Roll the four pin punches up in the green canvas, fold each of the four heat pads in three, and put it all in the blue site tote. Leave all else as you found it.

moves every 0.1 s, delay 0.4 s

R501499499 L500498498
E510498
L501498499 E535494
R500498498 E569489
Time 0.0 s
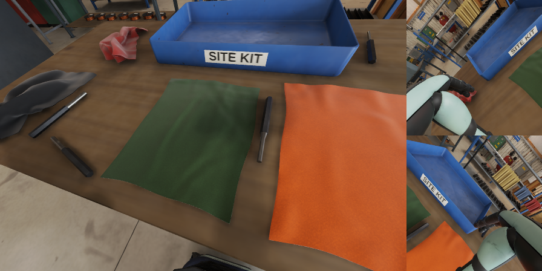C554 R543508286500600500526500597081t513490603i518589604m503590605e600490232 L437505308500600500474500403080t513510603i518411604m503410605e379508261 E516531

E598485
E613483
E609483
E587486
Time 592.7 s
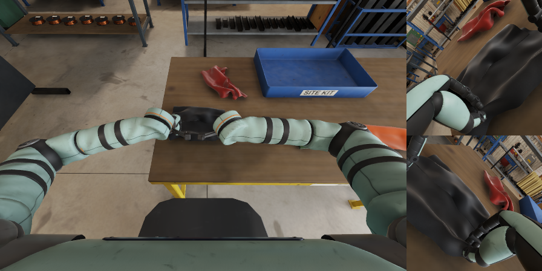C559 R515627328498600497508504600001t513532604i517545605m504545605e588582295 L474628331501600497491497400000t513468603i518456604m504456604e400586286 E500555

R501491507497500501500 L500489507496500499500
R501490509495500501500 L500488509495500499500
R500491510494501501500 L500489511494500500500
R500492511494500501500 L500491512494500500500
R501492513493500501500 L501492512493500500500
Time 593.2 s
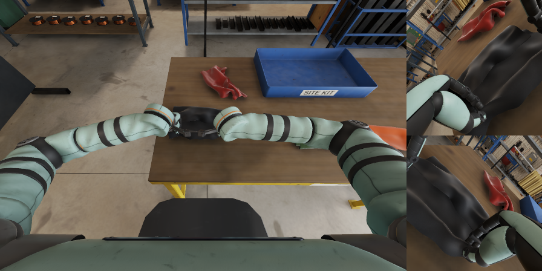C559 R515625330497600494508506600001t513532604i517545605m504545605e588581296 L474626333502600494491494401000t513468603i518456604m504456604e400585288 E500555

R502492514493500501500 L502492513493500500500
R502494514493499501500 L502493514493500501500
R501496514492499501500 L502495514492500501500
R501497514492500500500 L501498514492500501500
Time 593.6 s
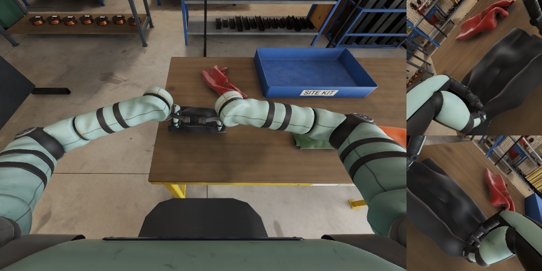C559 R515622335495599485508515598001t513532604i517545605m504545605e588577298 L474622338502599484491485402000t513468603i518456604m504456604e402581291 E500555

R501499513492500500500 L501500513492501501500
R501501512492500501500 L501501512492501500500
R502502512492500501500 L501501511492500500500
R501502512492500501500 L501502511492500501500
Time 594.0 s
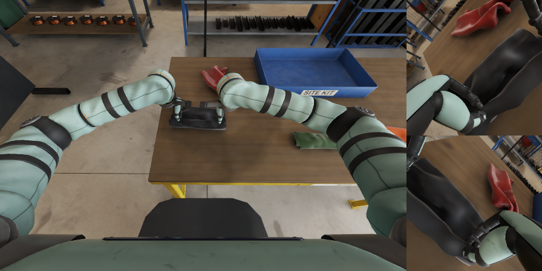C559 R515620341494596473507528596001t513532604i517545605m504545605e586574300 L475620344501596472492472404000t513468603i518456604m504456604e406577297 E500555

R501503511492499501500 L501503511492500501500
R501505511492499501500 L501504512492500501500
R501506511492500501500 L501506512492500501500
R501507512492500500500 L501507511492501501500
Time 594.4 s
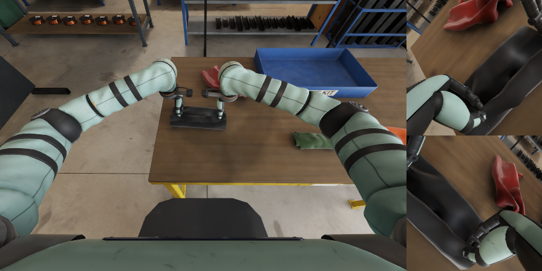C559 R516621346493591460507540591001t513532604i517545605m504545605e582572302 L476621349500591460491460409000t513468603i518456604m504456604e412575300 E500555

R501508512493500500500 L501508510493501500500
R501507510494500500500 L501508509494500500500
R501506507495500500500 L501506507496500501500
R501504504497500501500 L501504503497500501500
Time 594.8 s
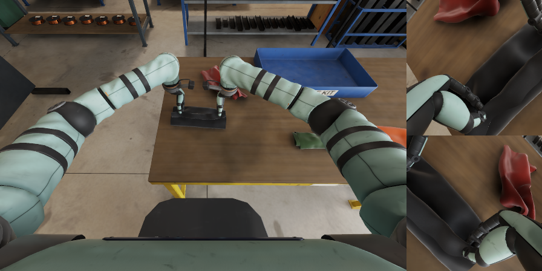C559 R516624352492585448505552585001t513532604i517545605m504545605e576572304 L476624355498585447492447415000t513468603i518456604m504456604e421573304 E500555

R500502502498500501500 L500502501498500500500
R500501500
L500499499
hold
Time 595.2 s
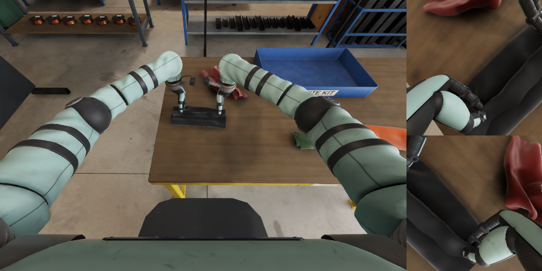C559 R517628356492579440505561579001t513532604i517545605m504545605e567572306 L476628358498580439492439421000t513468603i518456604m504456604e430572306 E500555

hold
hold
Rt501508497i500495498m500498499 Lt500496499i500502499m499500500
R500497499t500499499i500504500m499507500 L500497499t500504501i500494501m499492501
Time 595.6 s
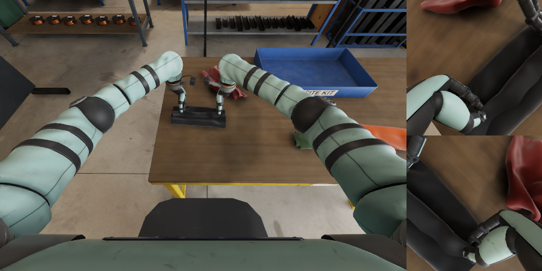C559 R517629357492579439505562579001t513532604i517545605m504545605e565572306 L476629359498579438491438422000t513468603i518456604m504456604e433572307 E500555

Rt500487501i500515501m499512501 Lt499513501i500484501m499484501
Rt500483501i500517501m500515501 Lt499517501i500482501m500487500
Ri500515500m500514500 Lm500487500
Rm500509500 Li500493500
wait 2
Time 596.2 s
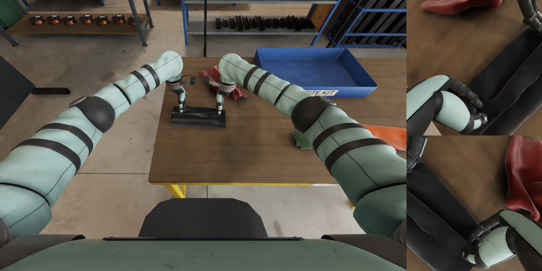C559 R517628357492579439505562579013t513527604i517553605m503552605e565572306 L476628359498579439491439422015t513474604i518447605m503446605e433572307 E500555

hold
hold
hold
hold
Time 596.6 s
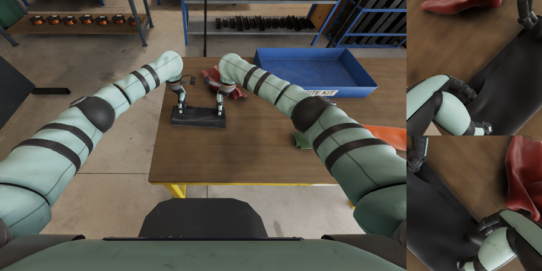C559 R517628357492579439505562579036t513515605i517564605m503563605e565572306 L476628359498579439491439422036t512485604i518437605m503437605e433572307 E500555

R501497499 L500497499
hold
R500496499 L500496499
R500496500 L500496499
R500496500 L500496500
R500496500 L500496501
R501496501 L500496501
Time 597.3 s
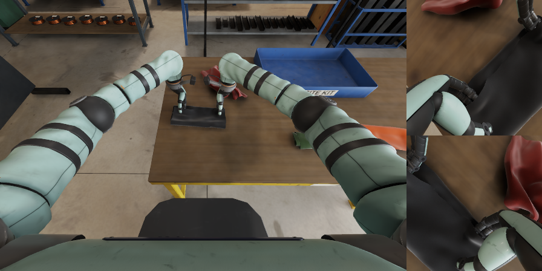C559 R517628357492579439505562579036t513515605i517564605m503564605e566572306 L476628359498579439491439422036t512486604i518437605m503437605e433572307 E500555

R501495502 L500495502
R500494504 L500494504
R500494506 L501493506
R501492508 L501492507
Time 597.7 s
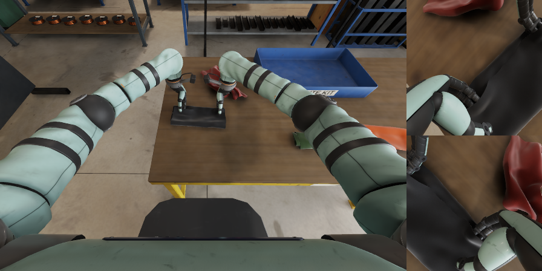C559 R517627357492579439505562579036t513515605i517564605m503564605e565571306 L476627360498579438491439422036t512486604i518437605m503437605e433571307 E500555

R502490510 L501490509
R501487510 L501487510
R501483510 L501483510
R501480509 L500480509
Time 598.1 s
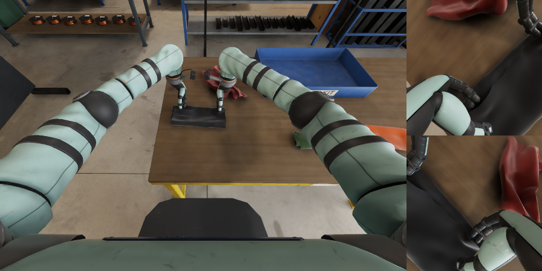C559 R517625360492579439505562579036t513515605i517564605m503564605e563569307 L477625363498579438491438422036t512486604i518437605m503437605e436569308 E500555

R501479507 L501479506
R501483504 L500483503
R500491500 L500491500
R500496498
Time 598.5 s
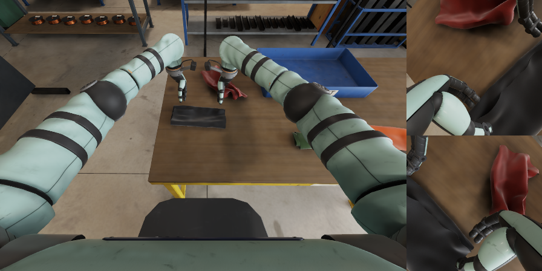C559 R517619366491579439505562579036t513515605i517564605m503564605e558565309 L477619368498579438491438422036t512486604i518437605m503437605e443563310 E500555

hold
hold
hold
hold
